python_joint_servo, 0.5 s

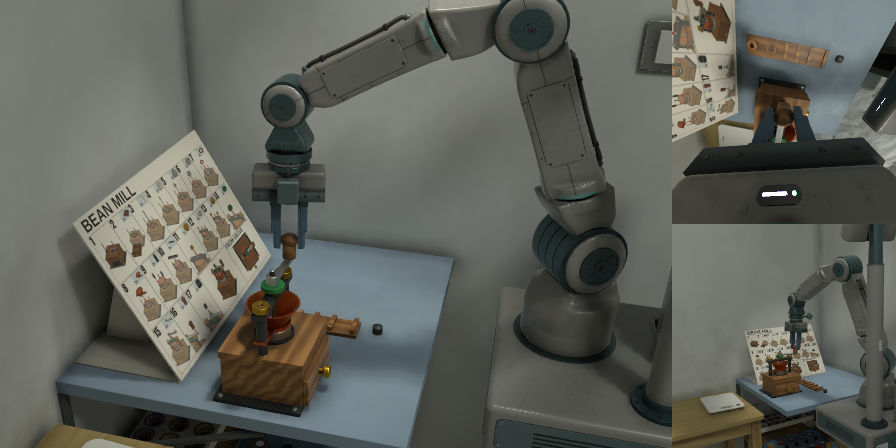R joints -30 15 -22 105 10 62 78, 504 101 206, 0 6 -100, -97 -26 -2, 27. Torso joints 432. Camera 169 1090 767, 23 -86 -46, -97 -26 1
arm.servo_j([-0.515, 0.253, -0.382, 1.827, 0.178, 1.076, 1.368])
arm.gripper.move(0.027)
torso.move(0.432)

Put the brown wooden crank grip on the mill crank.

arm.servo_j([-0.517, 0.251, -0.381, 1.834, 0.178, 1.068, 1.370])
arm.gripper.move(0.042)
